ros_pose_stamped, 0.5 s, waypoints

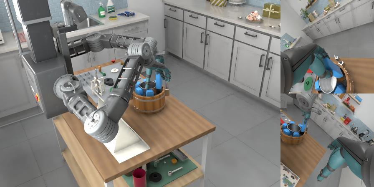R 401 -400 394, 0 0 -100, 98 17 0, 96, tips 15 -12 123, 21 106 124, 4 106 125, -13 107 122. L 626 -102 275, 0 0 -100, -82 -57 0, 42, tips 15 -17 124, 24 -74 125, 6 -74 125, -10 -43 56. Base. Camera -254 -1375 1035, 43 74 -51, 85 -53 -6
right_pose: {position: {x: 0.4007, y: -0.3998, z: 0.3940}, orientation: {x: -0.643, y: -0.766, z: 0.000, w: 0.001}}
right_gripper: {position: 0.0960}
right_thumb: {thumb_x: 0.0150, thumb_y: -0.0120, thumb_z: 0.1231}
right_index: {index_x: 0.0211, index_y: 0.1057, index_z: 0.1242}
right_middle: {middle_x: 0.0040, middle_y: 0.1063, middle_z: 0.1253}
right_ring: {ring_x: -0.0125, ring_y: 0.1067, ring_z: 0.1216}
left_pose: {position: {x: 0.6262, y: -0.1023, z: 0.2748}, orientation: {x: 0.886, y: -0.463, z: -0.002, w: 0.000}}
left_gripper: {position: 0.0415}
left_thumb: {thumb_x: 0.0146, thumb_y: -0.0175, thumb_z: 0.1243}
left_index: {index_x: 0.0237, index_y: -0.0740, index_z: 0.1254}
left_middle: {middle_x: 0.0061, middle_y: -0.0740, middle_z: 0.1253}
left_ring: {ring_x: -0.0099, ring_y: -0.0433, ring_z: 0.0558}
base: {forward: 0.0000, left: 0.0000, turn_left: 0.000}

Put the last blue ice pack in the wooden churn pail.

right_pose: {position: {x: 0.4007, y: -0.3999, z: 0.3940}, orientation: {x: -0.643, y: -0.766, z: 0.000, w: 0.001}}
left_pose: {position: {x: 0.6259, y: -0.1026, z: 0.1990}, orientation: {x: 0.886, y: -0.463, z: -0.002, w: 0.001}}
left_gripper: {position: 0.0266}
left_thumb: {thumb_x: 0.0164, thumb_y: -0.0395, thumb_z: 0.1193}
left_index: {index_x: 0.0226, index_y: -0.0628, index_z: 0.1233}
left_middle: {middle_x: 0.0054, middle_y: -0.0626, middle_z: 0.1225}
left_ring: {ring_x: -0.0099, ring_y: -0.0434, ring_z: 0.0559}
